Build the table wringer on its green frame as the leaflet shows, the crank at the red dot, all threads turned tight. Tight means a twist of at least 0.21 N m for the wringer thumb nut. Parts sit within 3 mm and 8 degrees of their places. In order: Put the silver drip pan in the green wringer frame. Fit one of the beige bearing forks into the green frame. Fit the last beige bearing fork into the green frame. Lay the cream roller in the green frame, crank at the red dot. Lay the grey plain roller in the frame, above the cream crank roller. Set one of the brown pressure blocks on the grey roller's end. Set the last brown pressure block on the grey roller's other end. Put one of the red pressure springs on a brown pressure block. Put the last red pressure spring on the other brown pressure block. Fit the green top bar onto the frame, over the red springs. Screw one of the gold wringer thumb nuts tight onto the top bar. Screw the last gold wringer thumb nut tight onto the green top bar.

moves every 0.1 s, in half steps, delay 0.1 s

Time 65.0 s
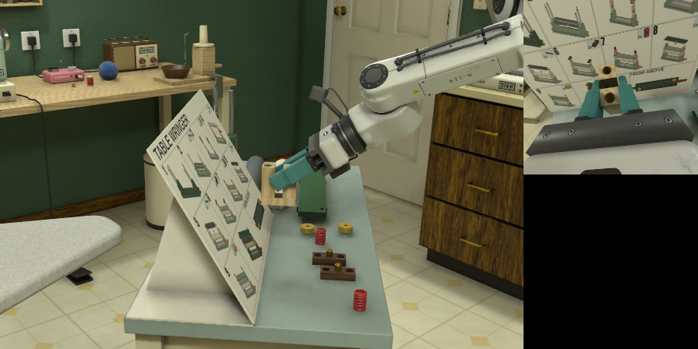C519 R506594517417556506508501600028e622518486

R477466605
R477466605
R477466605
R477468605e430532519
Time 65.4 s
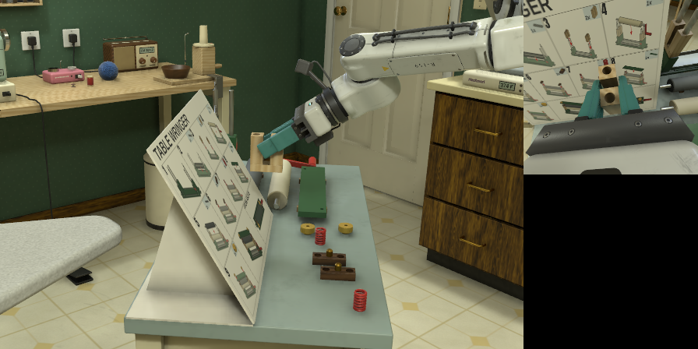C519 R501586540417556507508500600028e614526487

R479470606e422528525
R481470607e416522531
R481468607e410518539
R481470607e406512546
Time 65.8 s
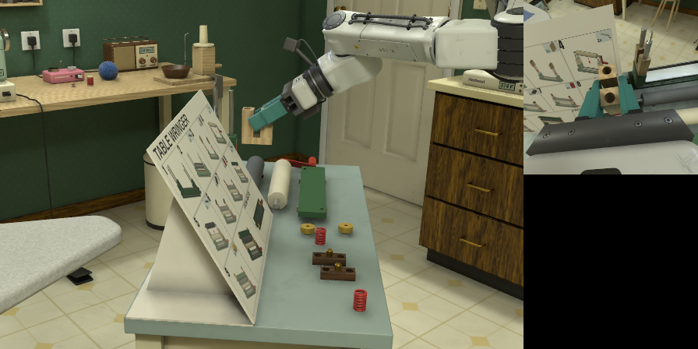C519 R497580562417556507508500600028e597531492

R483472608e404512557
R483472608
R482472605
R482474605
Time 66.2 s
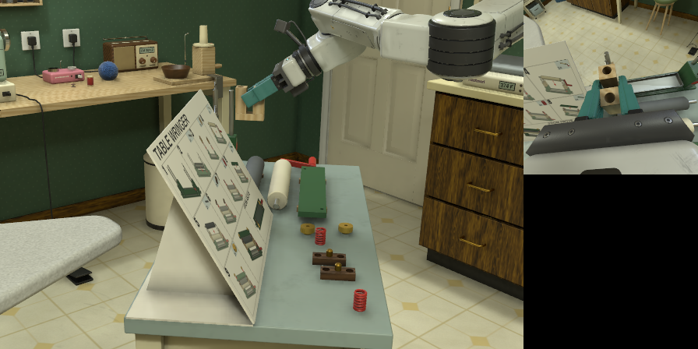C519 R493574585417556507508500600028e577533503

R484474609
R484476609
R484476609
R484478606
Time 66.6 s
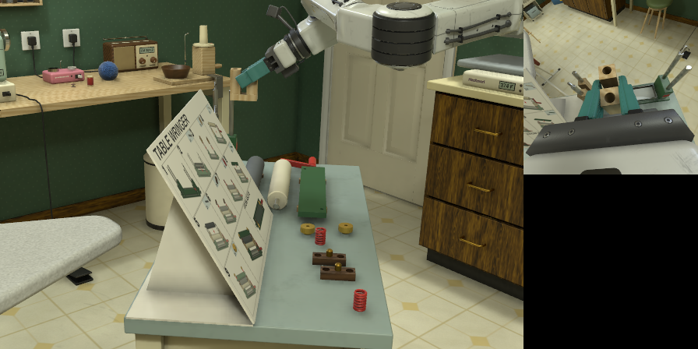C519 R489569609417556506508500600028e558533521

R485480604
R487484597
R490488574
R492492545
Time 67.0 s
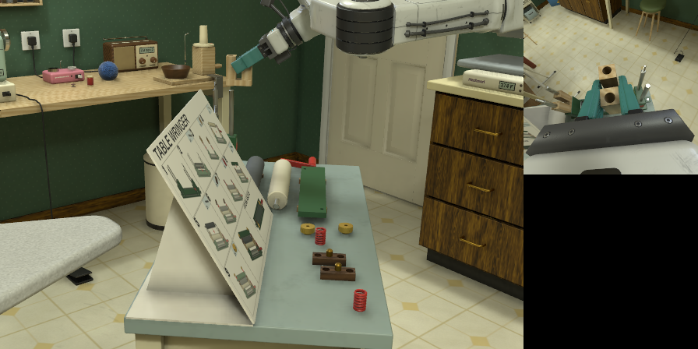C519 R486565630417556506508500600028e546531541

R497496519
R500498507
hold
hold
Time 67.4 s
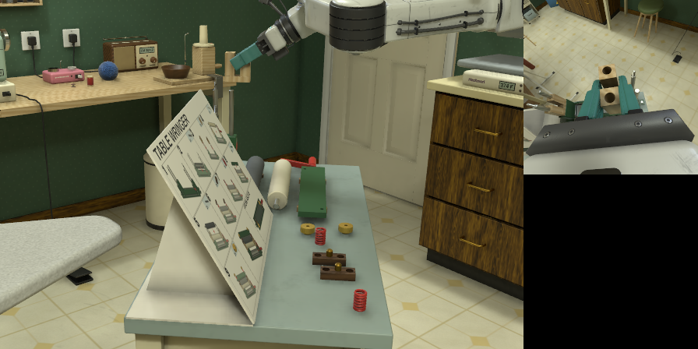C519 R485564634417556507508500600028e543530547

R493500507
R485500519
R477502535
R470502547
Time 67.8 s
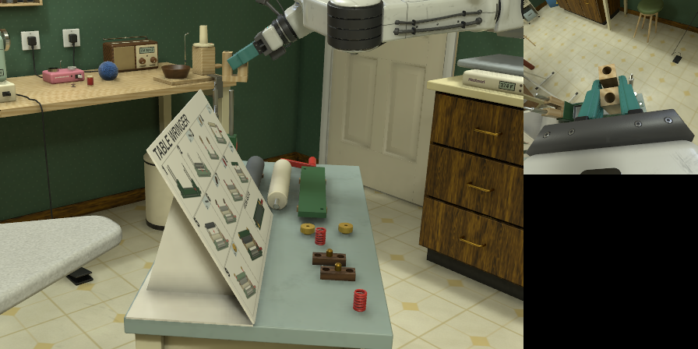C519 R483564637417556506508500600028e543530550

R467506550
R471510545
R482522529
R492532512
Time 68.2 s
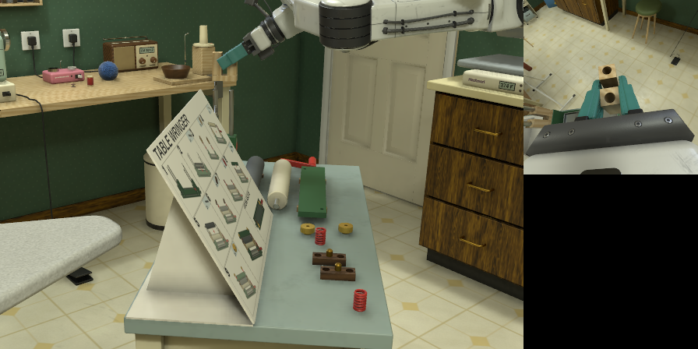C519 R476567647417556506508500600028e540531560

R498530503500500500500
R502524501
R502518501
R501512498
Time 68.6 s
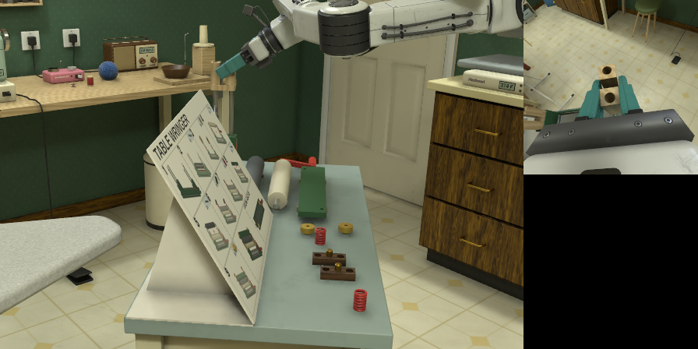C519 R476573648417556506508500600028e540534562

R501506498
hold
R500500500
hold
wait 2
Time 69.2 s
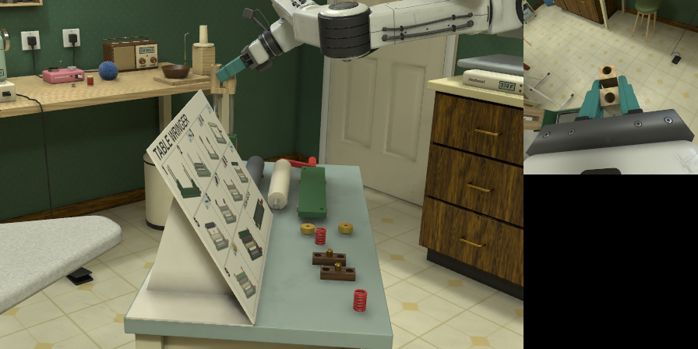C519 R476574648417556506508500600028e540536562

R500510500
R500526500
R500550500
R500568500
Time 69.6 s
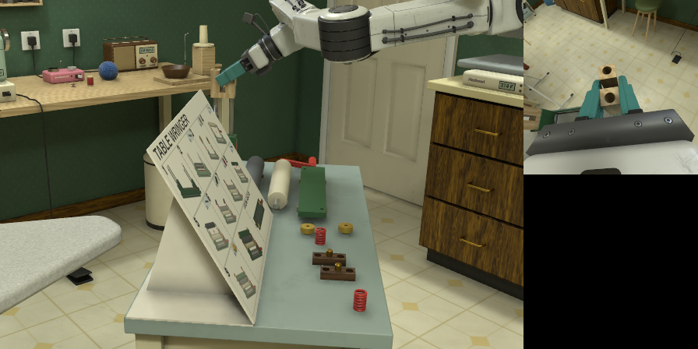C519 R475578648417556506508500600028e540537562

R500576500
R501576498
R501564498
R500550500
